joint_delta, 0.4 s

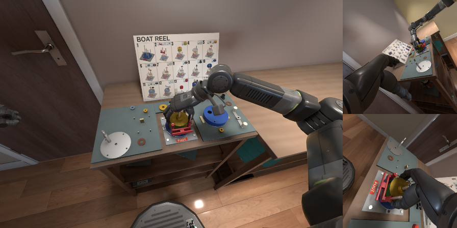R joints 88 55 -74 114 97 -62 -22, 452 -132 61, 5 -1 -100, 22 97 0, 63, tips 15 7 124, 24 87 125, 6 85 125, -10 43 56, -22 42 51. L joints 88 100 -71 108 154 -62 -68, 388 345 186, 21 -45 -87, -37 78 -50, 96, tips 15 12 123, 21 -106 124, 4 -106 125, -13 -107 122, -28 -104 102. Torso joints 181. Base. Head -13 40. Camera 157 -18 459, 63 -17 -76, -22 -97 4

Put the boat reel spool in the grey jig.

R500500500500500499500508t500496500i500505500m500504500r500500500l500500500 E499500
